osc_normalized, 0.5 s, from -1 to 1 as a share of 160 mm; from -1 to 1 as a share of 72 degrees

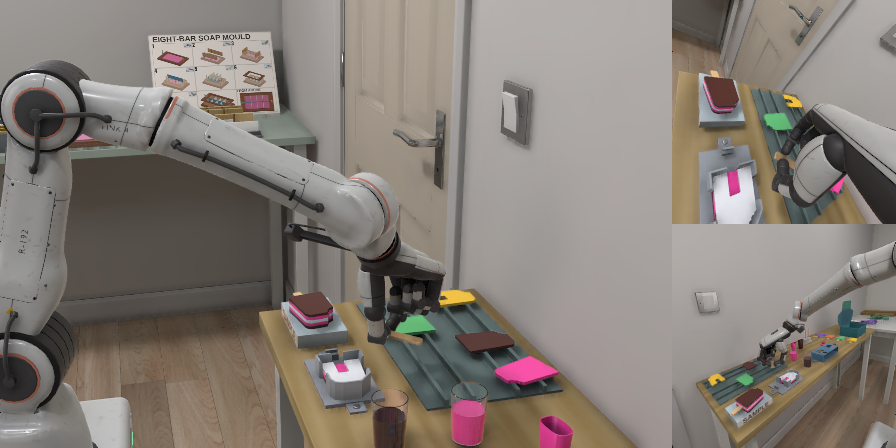R 593 38 934, 3 3 -100, 66 75 4, 1, tips 24 51 154, 26 81 157, 9 64 89, -15 61 79, -31 60 72. Base. Camera 247 -1126 1538, 21 92 -33, 98 -22 0

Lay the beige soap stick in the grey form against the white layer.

[-0.216, 0.190, -0.015, 0.024, 0.026, -0.285, 1.00, 0.000, 0.000, 0.000, 0.000, 0.000, 0.000, 0.000, 0.000, 0.000, 0.000, 0.000, 0.000, 0.000, 0.000, 0.000, 0.000, 0.000, 0.000]
